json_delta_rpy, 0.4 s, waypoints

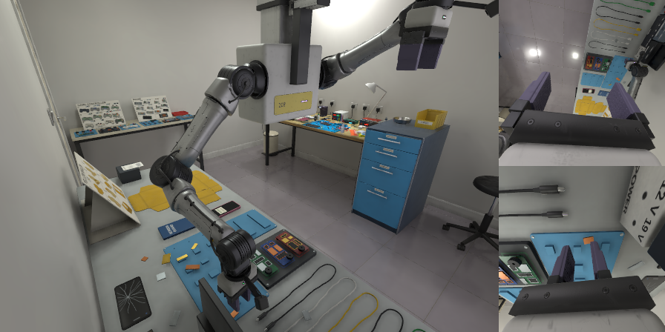R 372 -474 864, 0 0 -100, 17 -99 0, 29. L 508 -52 1435, 0 0 -100, 0 -100 0, 94. Base. Camera 752 -704 1449, -74 54 -40, 59 80 -2

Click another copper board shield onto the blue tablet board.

{"right": {"position": {"x": 5.7, "y": -12.6, "z": -18.3}, "rotation": {"roll": -0.5, "pitch": -0.1, "yaw": 1.0}}, "left": {"position": {"x": -0.1, "y": 0.5, "z": -0.4}}}
